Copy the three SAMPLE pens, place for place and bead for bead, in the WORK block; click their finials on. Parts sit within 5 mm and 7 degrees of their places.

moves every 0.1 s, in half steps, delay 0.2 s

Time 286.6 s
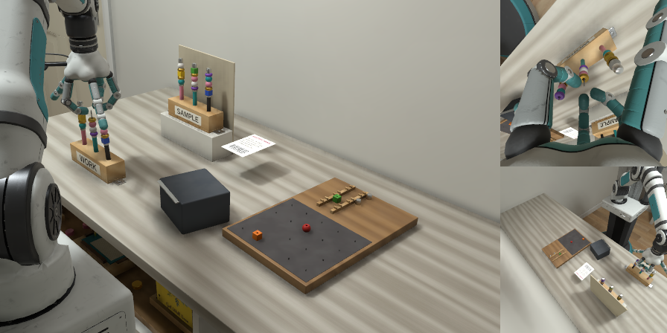C527 R412615544501600503572497570022t500481633i613463629m511515632r489515632l388463630e422524444

R618494469500502500500
R620500468
R619506466
R618508469499502498500
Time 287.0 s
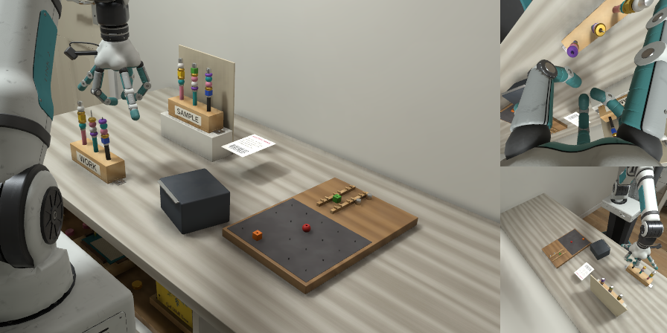C527 R435612539501600503572497569022t500481633i613463629m511515632r489515632l388463630e432519438

R618510469
R618512469
R617514468
R617514468
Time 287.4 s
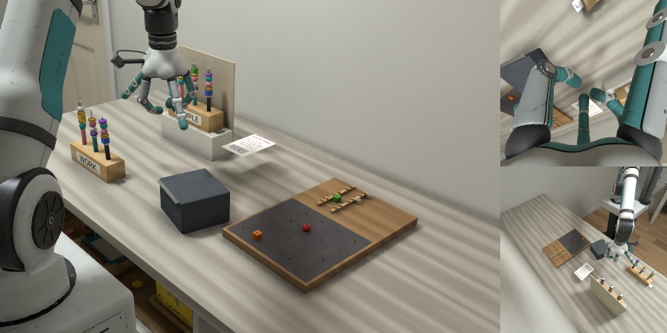C527 R465614531501600503573497569022t500481633i613463629m511515632r489515632l388463630e441518436

R615516469500502497500
R617518470
R617520470
R617522468
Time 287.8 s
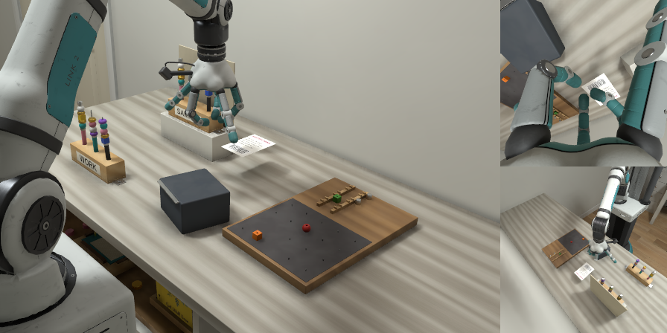C527 R488618525502600503573497568022t500481633i613463629m511515632r489515632l388463630e452520435

R615524469
R615526469500502497500
R615526469
R615528469500502500500
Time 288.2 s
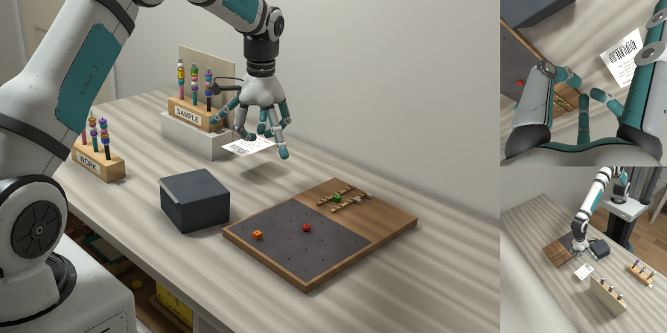C527 R517624518502600503574497568022t500481633i613463629m511515632r489515632l388463630e464526436

R614530470500502500500
R614534470
R611536469500502497500
R609538471
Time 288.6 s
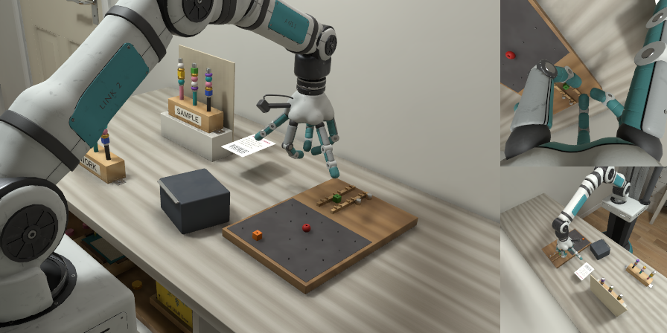C527 R543631511502600502574497567022t500481633i613463629m511515632r489515632l388463630e477538437

R599538473
R587538477
R563528482
R541518488
